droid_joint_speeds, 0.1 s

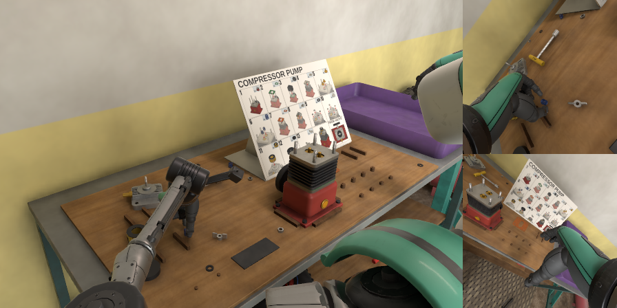R joints 130 90 -80 117 98 -89 19, 416 -345 287, 1 1 -100, 98 19 1, 96, tips 15 -12 123, 21 106 124, 4 106 125, -13 107 122, -28 104 102. L joints 81 61 -72 106 59 -63 38, 576 240 32, 0 1 -100, -99 16 0, 14, tips 15 -26 124, 16 -67 125, 6 -43 75, -10 -40 66, -22 -39 59. Torso joints 197. Base. Camera -82 492 578, 78 -43 -46, -48 -87 1

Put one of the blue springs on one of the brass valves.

[0.00, 0.00, 0.00, 0.00, 0.00, 0.00, 0.00, 0.00, 0.000, 0.000, 0.000, 0.000, 0.000, 0.000, 0.000, 0.000, 0.000, 0.000, 0.000, 0.000, 0.000, 0.000, 0.000, -0.03, 0.00, -0.01, -0.02, -0.02, 0.03, 0.00, 0.86, 0.000, 0.000, 0.000, 0.000, 0.000, 0.000, 0.000, 0.000, 0.000, 0.000, 0.000, 0.000, 0.000, 0.000, 0.000, 0.000, 0.000, 0.000, 0.00]
